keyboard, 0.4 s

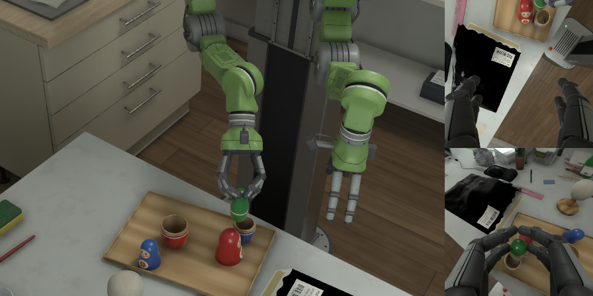R 93 1066 1094, 2 72 -69, -100 -1 -4, 0, tips 18 -9 143, 18 7 142, -18 21 146, -18 -22 146. L 291 988 1029, -5 100 -3, 12 4 99, 126, tips 18 74 147, 18 -74 147, -18 -74 147, -18 74 147. Base. Camera 1247, 3 65 76, 100 -5 0

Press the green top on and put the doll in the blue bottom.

R> d20 f14 s1 q1
